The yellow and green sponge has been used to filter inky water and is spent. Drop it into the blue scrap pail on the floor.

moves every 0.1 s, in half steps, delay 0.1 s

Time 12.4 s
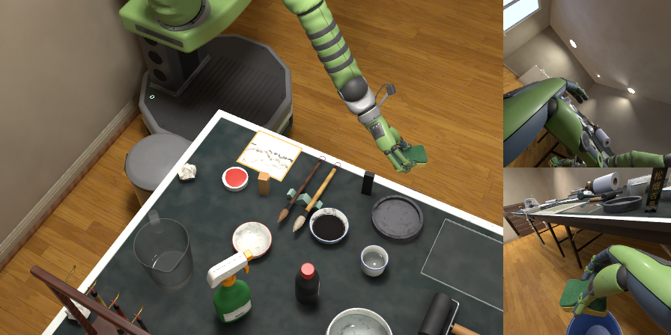C554 R588834494566575498497499400049t515507646i523570644m506571644e499723558 L557738610475496403411540521118t515527641i523390644m506390644e531672711

R524644509500492500500
R518644507
R516644506
R513642505
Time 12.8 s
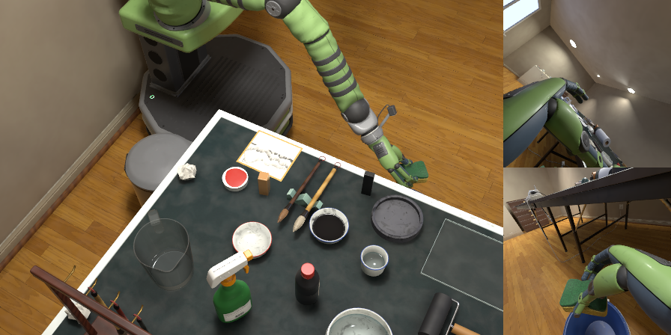C554 R593857495566575501502499400049t515507646i523570644m506571644e503744555 L557738610475496403411540521118t515527641i523390644m506390644e531672710

R513638505
R511624504
R508606503
R506580504
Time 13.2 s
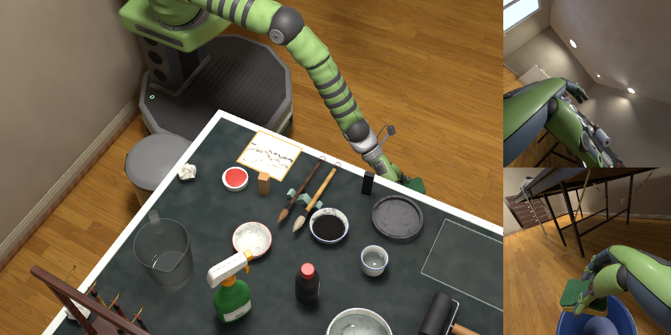C554 R595880496566575501502500400049t515507646i523570644m506571644e504768556 L557738610475496403411540521118t515527641i523390644m506390644e531672710

R503558503
R502534504499500498500
hold
hold
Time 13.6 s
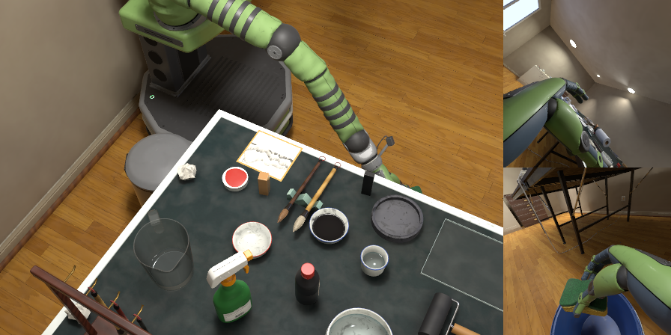C554 R596891496566575501502499400049t515507646i523570644m506571644e502783558 L557738610475496403411540521118t515527641i523390644m506390644e531672710

hold
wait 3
R497496497
hold
hold
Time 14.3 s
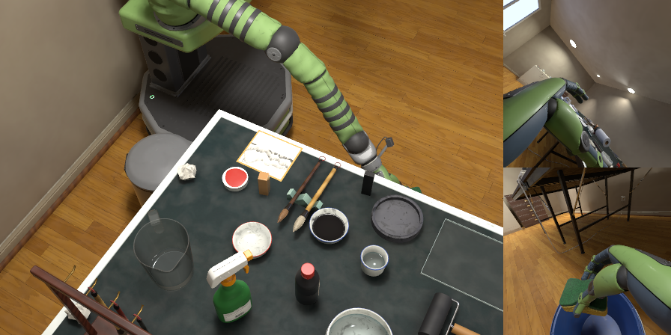C554 R596892496566575501502499400049t515507646i523570644m506571644e502784558 L557738610475496403411540521118t515527641i523390644m506390644e531672710

hold
hold
Rt500501500i500501500m500499499
Rt500496499i500507500m500505499
Rt500491499i500513500m500512500
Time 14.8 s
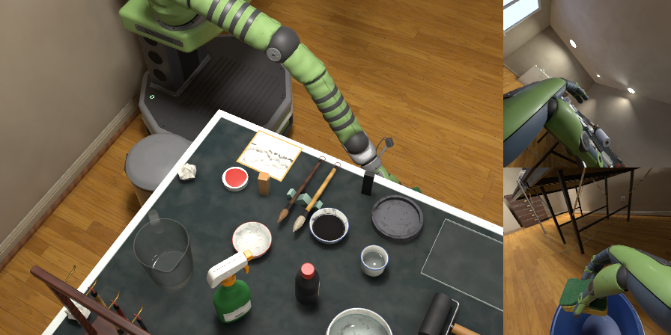C554 R596892496566575501502499400050t515507646i523571644m506572644e502784558 L557738610475496403411540521118t515527641i523390644m506390644e531672710

Rt500490499i500513500m500512500
Rt500491499i500509500m500510500
Rt500495499m500504500
Rt500498500
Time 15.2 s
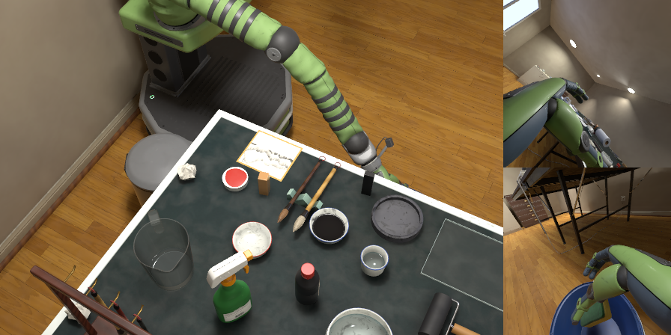C554 R596892496566575501502499400074t515496645i523585644m506586644e502784558 L557738610475496403411540521118t515527641i523390644m506390644e531672710

Rm500499500
R494490502t500498499i500503500m500503500
R485474506501500497500
R473450514500500496500t500495499i500506500m500506500
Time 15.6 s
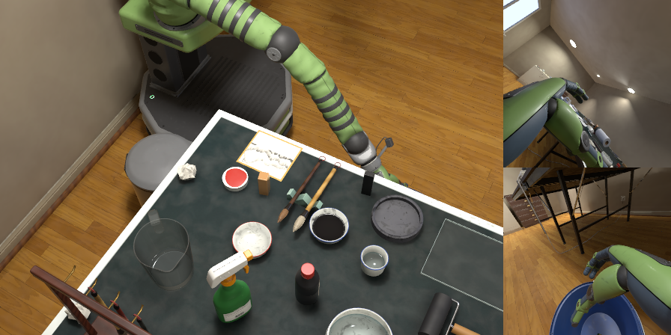C554 R596891496566575501502499400078t515494644i523587644m506587644e502784558 L557738610475496403411540521118t515527641i523390644m506390644e531672710

R461426521501500493500t500496499
R455412528501500491500t500495500i500505500m500504500e507370475
R454410530501500491500t500494502i500504500m500504500e499374477
R461422530501500491500i500506500m500505500e495398483 Le500502500
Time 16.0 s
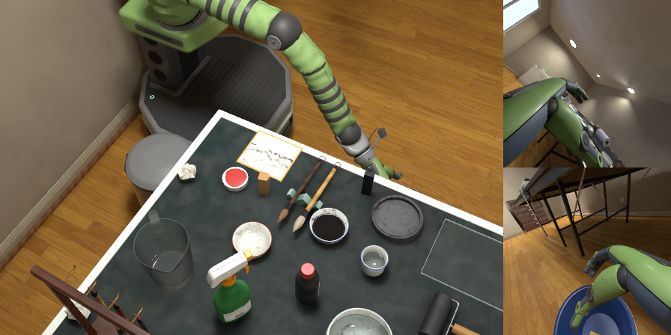C554 R590881499569572501502499400089t515489644i523593644m506593644e503768553 L557738610475496403411540521118t515527641i523390644m506390644e531672710

R468438522t500495499m500505500e492422486
R478458514t500496497
hold
hold
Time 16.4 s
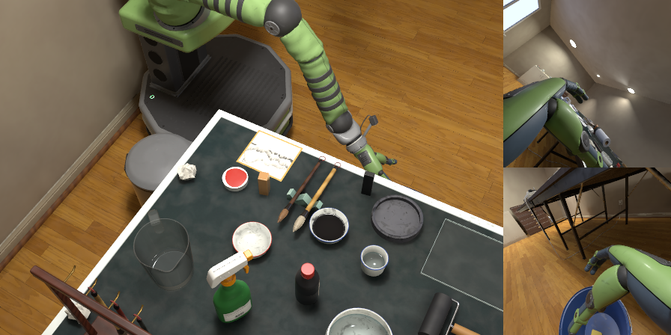C554 R585871502571570501501499400100t515483643i523598644m506598644e502753551 L557738610475496403411540521118t515527641i523390644m506390644e531672710

R498496501
Ri500501500
hold
hold
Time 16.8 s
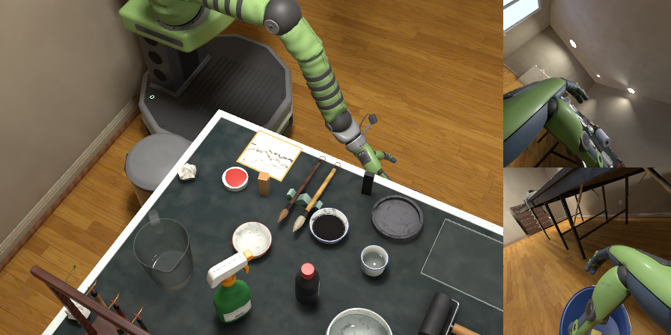C554 R585870502571570501502499400100t515483643i523598644m506598644e502752551 L557738610475496403411540521118t515527641i523390644m506390644e531672710

hold
hold
hold
hold
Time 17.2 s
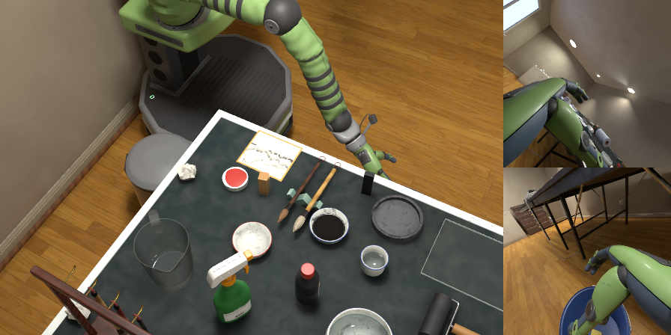C554 R585870502571570501502499400100t515483643i523599644m506598644e502752551 L557738610475496403411540521118t515527641i523390644m506390644e531672710

hold
hold
hold
hold
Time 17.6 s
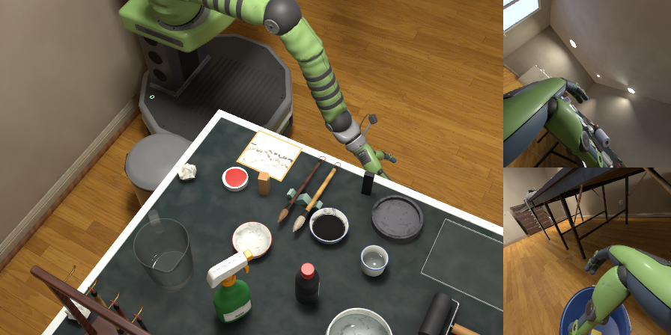C554 R585870502571570501502499400100t515483643i523599644m506598644e502752551 L557738610475496403411540521118t515527641i523390644m506390644e531672710

done
